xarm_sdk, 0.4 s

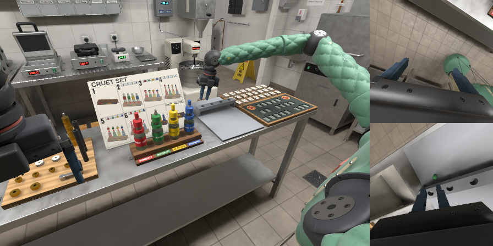R 813 -109 951, 7 16 -99, -40 -90 -17, 25. L 440 647 1143, 0 0 -100, 0 -100 0, 110. Base. Camera 142 589 1402, 65 -54 -54, -64 -77 0
right.set_servo_cartesian([812.8, -109.3, 950.8, -170.2, 0.0, -23.8])
right.set_gripper_position(190)
left.set_servo_cartesian([440.2, 646.6, 1143.5, 179.9, 0.2, 0.0])
left.set_gripper_position(850)
base.move(0.0, 0.0, 0.0)

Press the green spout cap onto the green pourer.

right.set_servo_cartesian([820.0, -113.7, 931.4, -179.0, 0.0, -13.2])
left.set_servo_cartesian([440.0, 646.7, 1143.6, 179.9, 0.1, 0.0])
base.move(0.0, 0.2, 0.0)
